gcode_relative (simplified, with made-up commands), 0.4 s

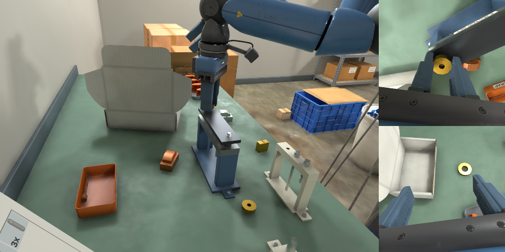R 607 -298 253, 72 -6 -69, 8 -98 17, 94. L 571 -26 150, 1 0 -100, 45 89 0, 28. Base. Camera 646 540 399, -4 -87 -49, -100 3 3

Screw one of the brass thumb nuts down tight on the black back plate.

T2 G91 G1 X-0.2 Y-0.4 Z0.0 A0.2 B0.3 C-46.0 S22.5
